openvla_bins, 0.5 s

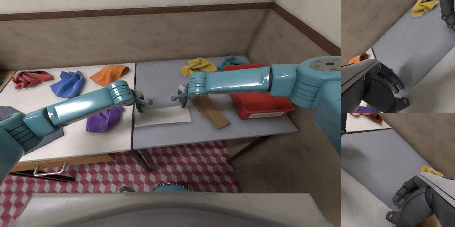R 58 -52 652, -3 63 78, -16 -77 62, 22, tips 15 28 124, 21 66 125, 4 66 125. L -141 -25 633, 5 62 79, 7 78 -62, 20, tips 15 -29 124, 21 -64 125, 4 -65 125. Base. Head 0 57. Camera 554, 0 -54 -84

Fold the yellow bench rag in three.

125 101 113 159 124 131 88 128 125 128 128 131 128 128 131 128 127 101 113 159 126 129 87 128 132 128 128 124 128 128 125 128 128 128 128 128 128
